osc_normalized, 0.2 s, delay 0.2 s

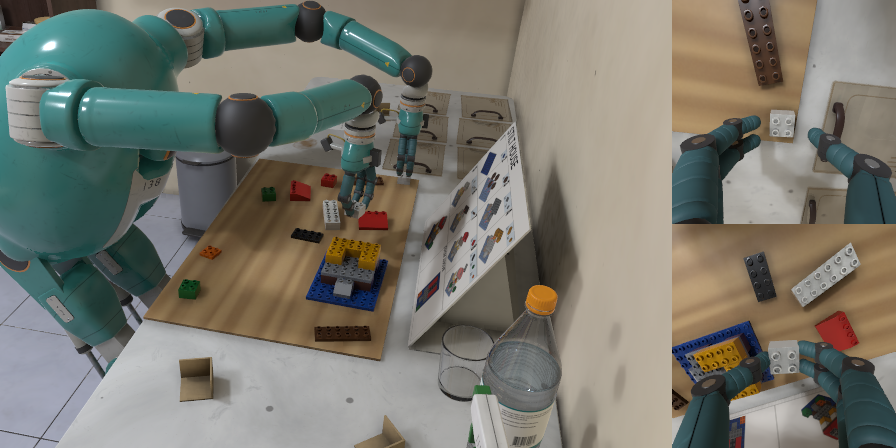R 535 57 99, 0 0 -100, 26 97 1, 25, tips 0 -21 144, 12 21 146, -12 21 146. L 595 373 54, -1 1 -100, -11 99 1, 52, tips 0 35 145, 12 -33 147, -12 -34 147. Base. Camera 738 -1040 739, -18 83 -52, 97 24 4

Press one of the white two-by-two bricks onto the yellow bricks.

[0.114, -0.237, 0.001, -0.003, -0.003, 0.138, 0.84, 0.000, 0.000, 0.000, 0.000, 0.000, 0.000, 0.000, 0.000, 0.000, 0.000, 0.000, 0.000, 0.000, 0.000, 0.000, 0.18, 0.000, 0.000, 0.000, 0.000, 0.000, 0.000, 0.000, 0.000, 0.000, 0.000, 0.000, 0.000]
